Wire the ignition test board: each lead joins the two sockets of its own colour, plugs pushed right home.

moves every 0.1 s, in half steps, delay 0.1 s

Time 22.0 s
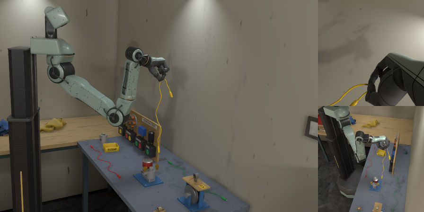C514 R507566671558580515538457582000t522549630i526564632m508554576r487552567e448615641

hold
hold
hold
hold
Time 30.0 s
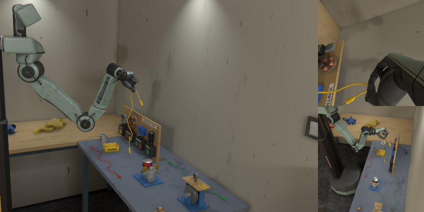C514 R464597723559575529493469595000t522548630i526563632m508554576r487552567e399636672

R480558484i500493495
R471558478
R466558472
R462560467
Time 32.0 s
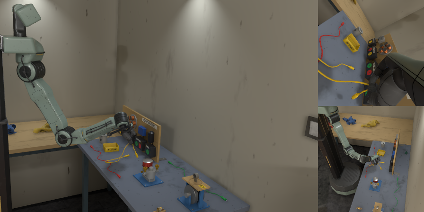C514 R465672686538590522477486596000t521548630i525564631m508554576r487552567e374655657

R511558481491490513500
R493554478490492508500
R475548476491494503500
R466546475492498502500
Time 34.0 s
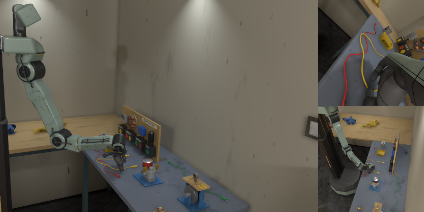C514 R451707671526596508468500595010t522536629i524577631m508552585r487549578e367658656

hold
hold
R496484499t500498500i499502500
R497466501502502501500t500495500i499505500
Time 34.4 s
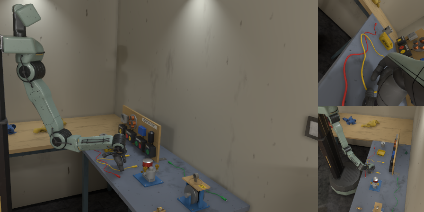C514 R451707671526596508468500595010t522535629i524578631m508552590r487548579e367658656

R527452518504514501500
R555448537508530503500
R541468528514546505500
R515490510518562505500t500502500i500498500
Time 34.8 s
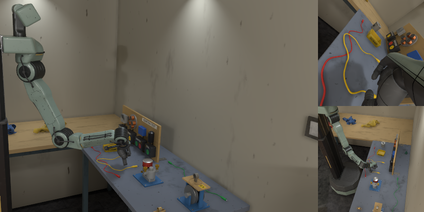C514 R458697676526596508484496599017t522531629i523583631m508552590r487548579e370657656

R500500500520576506500t500505500i501495500
R496500499523584506500t500502499i500498499m500500499
R497500501523582506500t500500499i500499500m500501500
R500502500521576505500t500499500
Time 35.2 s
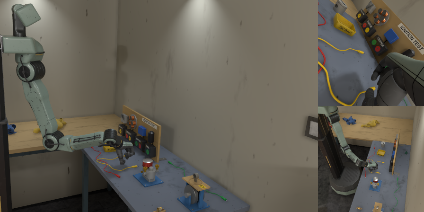C514 R459696676525596509541481589013t522534628i523579630m508552589r487548579e356662658

R500502500519572503500i500497499m500500499r500500499
R498502499517564504500t500501501i500498500m500499500r500501500
R497500501515556503500t500501500i500499500
R497500501513554502500t500503499i500498499m500500499r500500499
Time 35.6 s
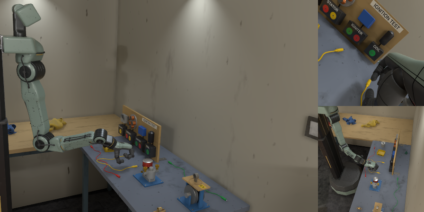C514 R459696676525596509580474554012t522533629i523578630m508552589r487549579e341666662

R498502499512552503500t500502500i500499500m500501500r500500501
R500502500514550505500t500501500i500499500r500499500
R499500502512548503500i500501501r500500501
R499500502512548503500
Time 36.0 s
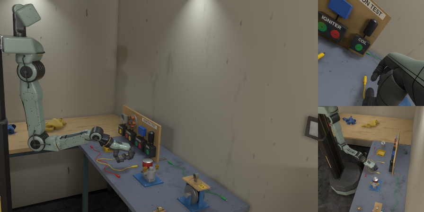C514 R459696676526596509595473516010t522536628i523577630m508553589r487548579e333667664

R500500500512548503500
R500500500512548503500
R499500502512548503500
R500500500514548504500
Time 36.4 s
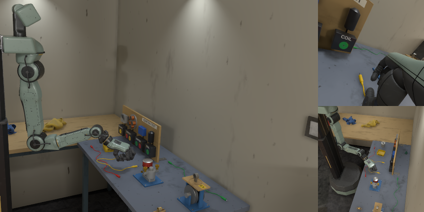C514 R459696676526596509595476478010t522536628i524578631m508553589r487549580e330667665

R500500500513548506500
R500500500513550506500
R502500501516556506500
R502500501516562506500
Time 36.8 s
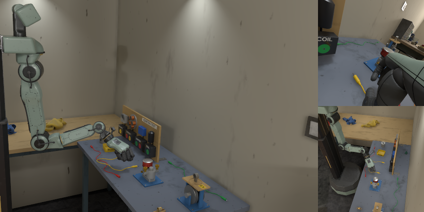C514 R459696676526596509579484441010t522536628i524578631m508553589r487549580e334667666

R502500501517564507500
R500500500517564507500
R500502500517556504500
R497502501517532490500
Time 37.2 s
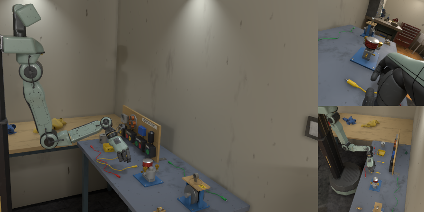C514 R459696676528596509543496410010t522536628i524578631m508553589r487549580e345665671

R494502498514510476500
R492502497513500470500
R494502498511498473500
R498502499506500484500
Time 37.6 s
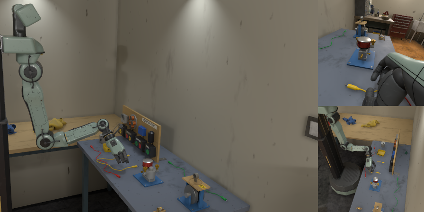C514 R458696676545588516535500406010t522536628i524578631m508553589r487549580e340666669

hold
hold
hold
R509506504499498502500
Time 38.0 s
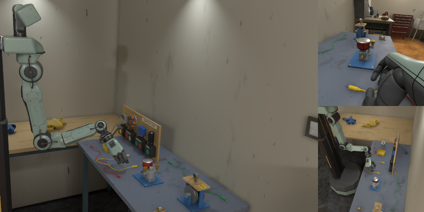C514 R459697676549586517534499406010t522536628i524578631m508553589r487549580e337667668

R522514507499496502500
R537522513499494504500
R548528515498492506500
R544530513498492506500
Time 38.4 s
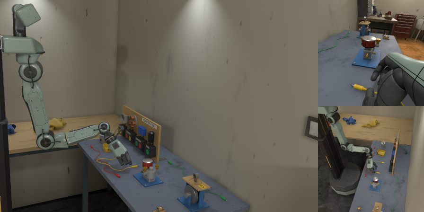C514 R465700678546587518538500407010t522536628i524578631m508553589r487549580e341666669

R534530511
R520526506499498502500
R508522503
R503514502
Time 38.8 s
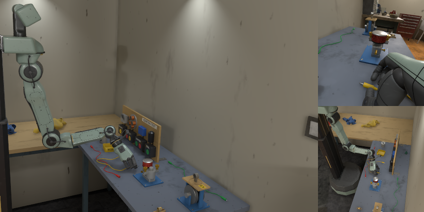C514 R471707680543589519541500409010t522536628i524578631m508553589r487549580e348665671

R502510501
hold
hold
Rt500501501i500498500
Rt500504501i500495500
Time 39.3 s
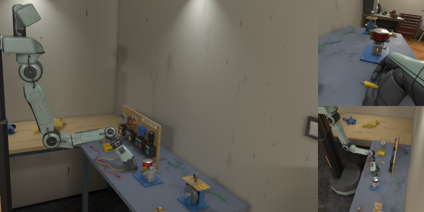C514 R471708680543588519541500409010t522536628i524578631m508553589r487549580e349664671

hold
Ri501495500
Ri501495500
Rt499502500i500495500
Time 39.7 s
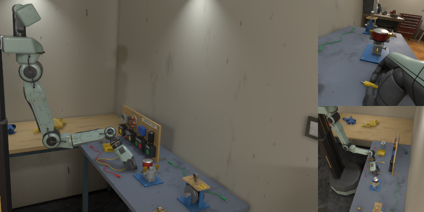C514 R471708681543588519541500409004t523539629i524572631m508553589r487549580e349664671

Rt499502500i500495500
Rt499504500i500498500
Rt499500499i500499499
Rt500502498i501497498m500500498r500500498
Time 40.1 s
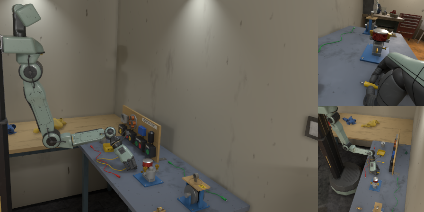C514 R471708681543588519541500409000t523541629i524568631m508553589r487549580e349664671

Rt500504497i501494496m500500496r500500496
Ri501495497
Ri501496499m500500496r500500496
R500496500t500503500i500498500m500500496r500500497
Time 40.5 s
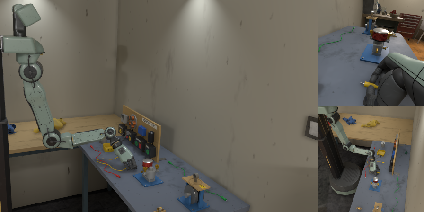C514 R471709680543588519541500409000t522541628i525566630m508553585r487549576e349664671

R500490500t500502500m500500496r500500497
R500478500m500500497r500501497
R500468500
R500466500
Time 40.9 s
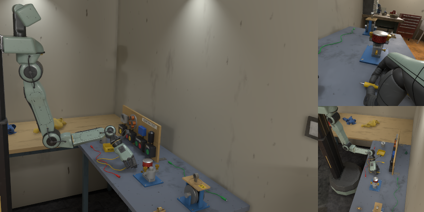C514 R471705680543588519541500409000t522541629i525567631m508553580r487549572e349664671

R500474500
R500486500
R500496500
hold
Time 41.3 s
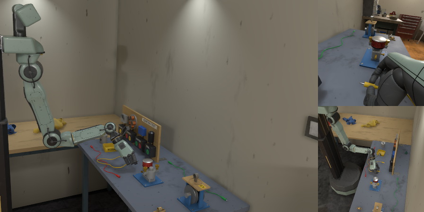C514 R471701680543588519541500409000t522541629i525567631m508553580r487550571e349664671

hold
R494488501499500497500t501504498i501496498r500501500
R488472504499500494500m500500498r500501498
R477450509497500493500t501505498i501495498m500501497
R469432510497498491500r500501497
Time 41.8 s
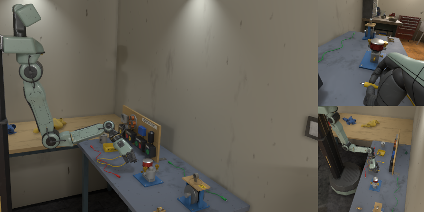C514 R469696681545587518541498409000t522541628i525566631m508553579r487551570e348665671

R461420512498498489500t501506498m500500498
R458412513496500488500t502507498i501494497
R459408514496498488500t501508497i501493496m500500499
R459408514496498488500t501509496i501492496
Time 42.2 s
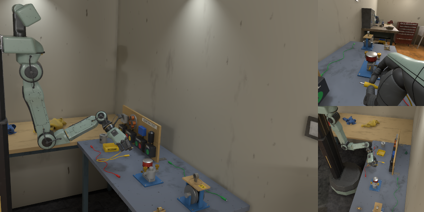C514 R461678684553583516541492409000t523542629i525566631m508554576r487551568e341666671

R459410518496498488500i502491495
R459414525498496489500t502511495i502490495
R461422536498492492500
R462432549499490494500
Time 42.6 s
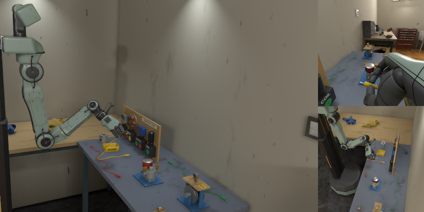C514 R452658688560579516542486411000t523542629i525566631m508554576r487551568e338666671

R465440566499486497500
R467446577498482499500
R467448581500480500500
R467450581502482501500
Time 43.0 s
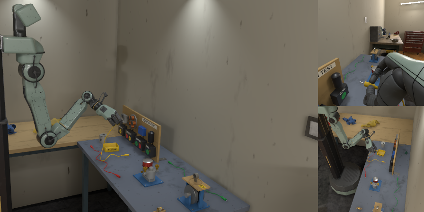C514 R444645703559578522552484416000t523542629i525566631m508554576r487551568e340666675

R469454583502482501500
R470464584502482501500
R476486585503486502500
R484508588505492503500
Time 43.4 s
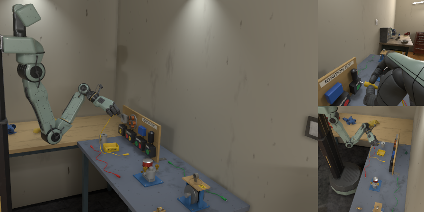C514 R437636721556577530562485423000t523542629i525566631m508554576r487551568e344664684

R490530587506496506500
R494542588507498507500
R496548589507498507500
R495548590508498506500
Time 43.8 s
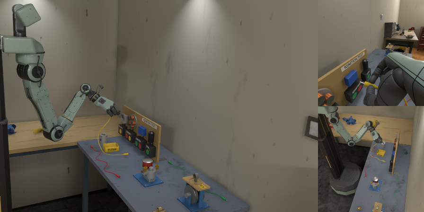C514 R435643741552578534564491424000t523542629i525566631m508554576r487551568e345662691

R494550588508498506500
R494550585507500507500
R493552582506502509500
R490556580505504513500
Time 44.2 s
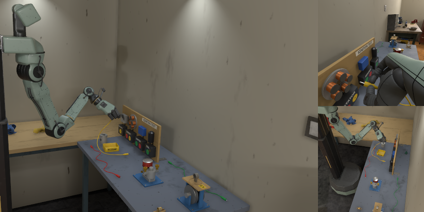C514 R433655761548579538564498423000t523542629i525566631m508554576r487551568e346660698

R487562573503506517500
R484566566502508518500
R482570563502510523500
R480570561500512524500
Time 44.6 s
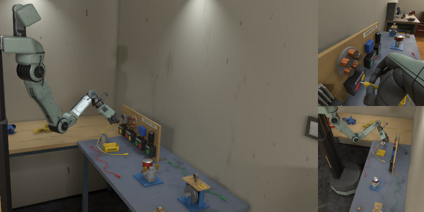C514 R429671779539585536557508419000t523542629i525566631m508554576r487551568e349653710

R484568559500512522500
R485566558499510519500
R488560550500508517500
R494550542501506513500
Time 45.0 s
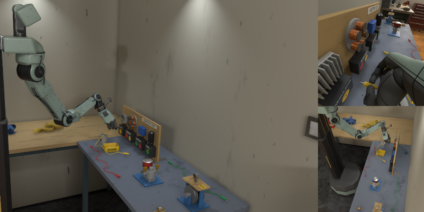C514 R426685790530589533549515414000t523542629i525566631m508554576r487551568e352647719

R499540531500502507500
R502530523
R503520517
R502512511
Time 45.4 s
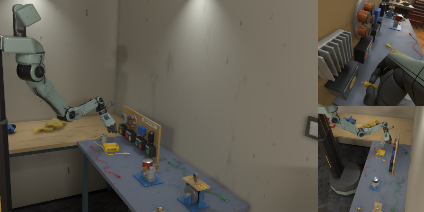C514 R425694797527591532547517413000t523542629i525566631m508554576r487551568e354641726

Rt502509496i502492495
R500502500t502505498i501495497m500500499
Rt501504498i500496497
hold
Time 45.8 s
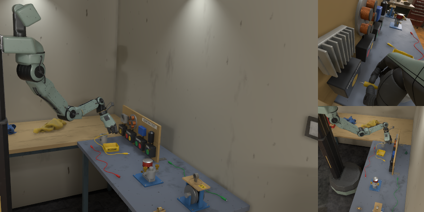C514 R425695798527591532547517413000t523542629i525566631m508554576r487551568e355640727

hold
R503500502503504499500t501506497i501495497m500500501
R508500506503508499500t501508496i501492496
R512500508500506500500
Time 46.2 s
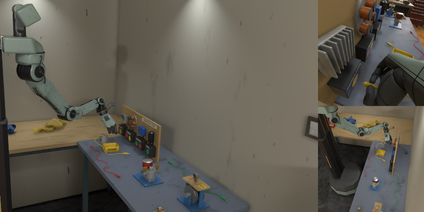C514 R426695798528590533544518412000t523542629i525566631m508554576r487551568e356639728

R513500509t501509497
R513500506
R508500503
R505498503
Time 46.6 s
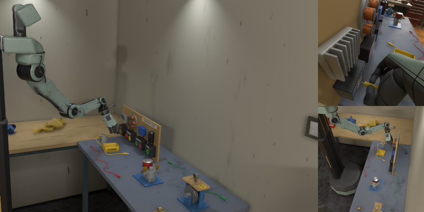C514 R429695799528591532544518412000t523542629i525566631m508554576r487551568e357637730

R505498503t502510495i502490494
Rt502508496i502492496m500500499
Rt502509496i502491495
Rt502511495i502489494
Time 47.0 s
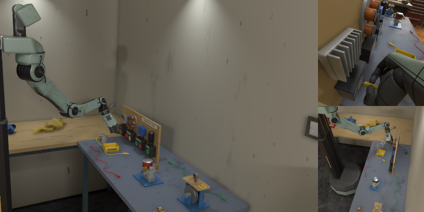C514 R429695800528590532544518412000t523542629i525566631m508554576r487551568e358636730

Rt502513494i502487493
Rt503517491i503484490m500500501
Rt504522487i505479486
Rt504524485i505478484
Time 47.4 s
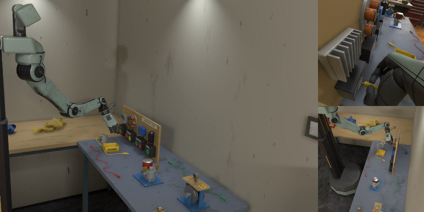C514 R429695800528590532544518412000t523542629i525566631m508554576r487551568e358636730

R505502503501502498500t504525485i505477484
R507502504502502497500
R511502505501502496500
R513502506
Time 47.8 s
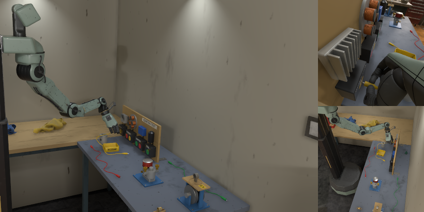C514 R429695800530590533543518412000t523543629i525566631m508554576r487551568e357636731

R513500506
R513500506
R517500507
R519498508
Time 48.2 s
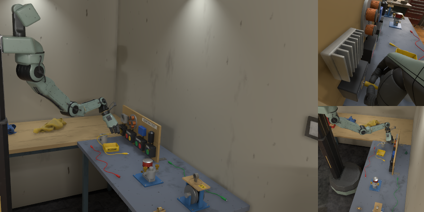C514 R430695801531590532543517411000t522543629i525566631m508554576r487551568e358634732

R519498511
R519498511t505524485m500500499
R518500510
R519500511
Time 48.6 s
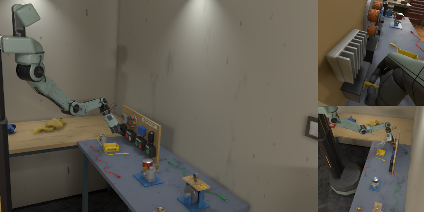C514 R432695802531590532543517411000t521543628i525567631m508554576r487551568e359632733

R523500513
R524500514
R526502515
R505504503500500500500
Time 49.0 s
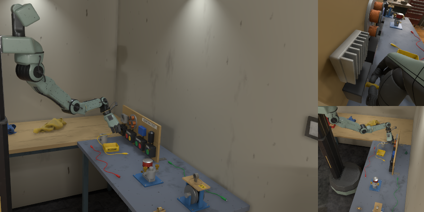C514 R433695802531590532543517411000t518544627i524567631m508554575r487551568e360631734

R503504499
hold
hold
hold
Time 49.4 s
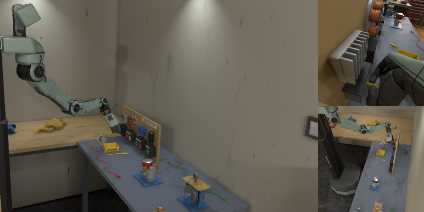C514 R433695802531590532543517411000t518544628i525567632m508554575r487551568e360632733

hold
R502502501
hold
hold
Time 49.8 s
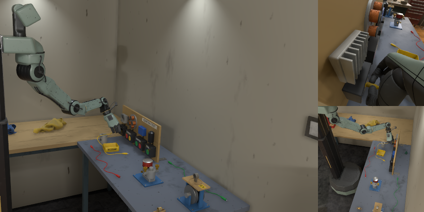C514 R432695802531590532543517411000t518544628i525567632m508554575r487551568e360632733

hold
hold
R500500500
hold
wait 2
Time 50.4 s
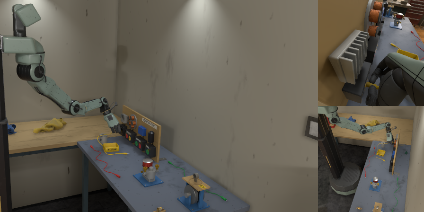C514 R432695802531590532543517411000t519544628i525567632m508554575r487551568e359632733

Rt504516492i503484490
Rt501504498i501496498
Rt500499500i499500500
Ri499501500
Rt500499500
Rt500499500i500501500
Rt500496500i499503500
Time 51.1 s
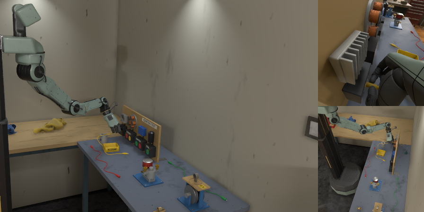C514 R432695802531590532543517411000t518542628i524569632m508554575r487551568e359632733

Rt502491502i499509499m500499505r500498504
Rt503491501i499511498m500499507r500497507
Rt503496500i500506499m500501508r500497508
Rt502501500i500501500m499500507r500499507
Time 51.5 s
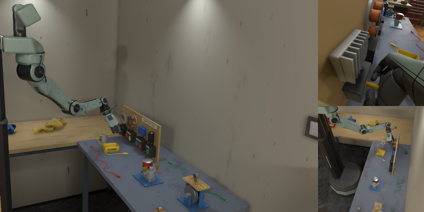C514 R432695802531590532543517411013t521533629i523579630m508553581r487549573e359632733

Rt501502500m499499506
R500498500i500499500m500499505r500501503
R498492496
R495484489501500498500r500500501
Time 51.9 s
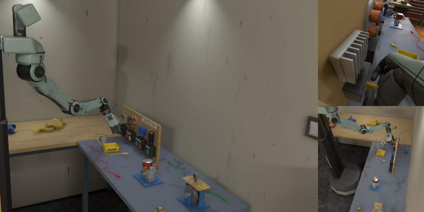C514 R432695802531590532543517411011t522535629i523578631m508552589r487549579e359632733

R488474478503502499500
R485470461504504498500
R493474440504510493500
R501484423507514490500
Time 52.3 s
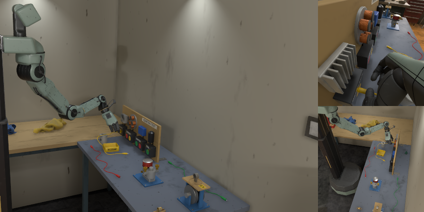C514 R430689796533588533541518411011t522535629i523578631m508552589r487548580e357639728

R507490411509518487500
R513494398510520485500
R515498392510522485500
R515502392509522487500
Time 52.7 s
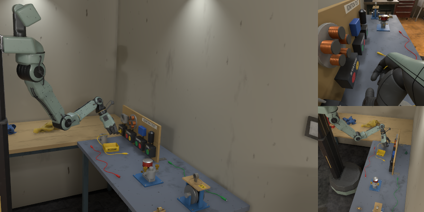C514 R432686775546582534531522407011t522535629i523578631m508552589r487548580e352651713

R514512396506522492500
R515522399501522496500
R517530400498520499500
R517534403496520502500
